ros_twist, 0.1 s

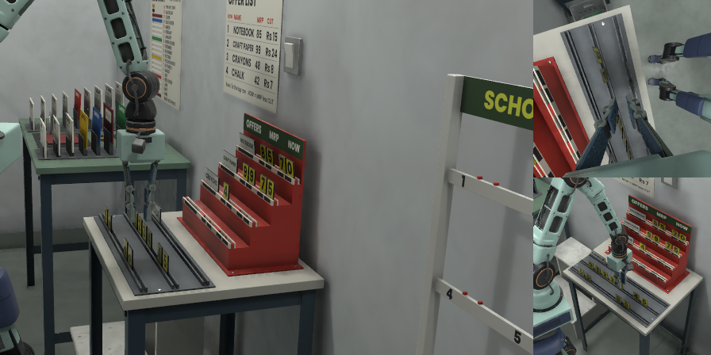R 384 40 100, 0 -1 -100, -96 -29 0, 21. Base. Camera 509 -1495 572, 10 97 -24, 99 -9 5

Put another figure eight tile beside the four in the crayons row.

twist: {linear: {x: -0.061, y: -0.047, z: -0.071}, angular: {x: 0.00, y: 0.00, z: 0.00}}
gripper: {position: 0.021}
cmd_vel: {linear: {x: 0.000, y: 0.000}, angular: {z: 0.00}}
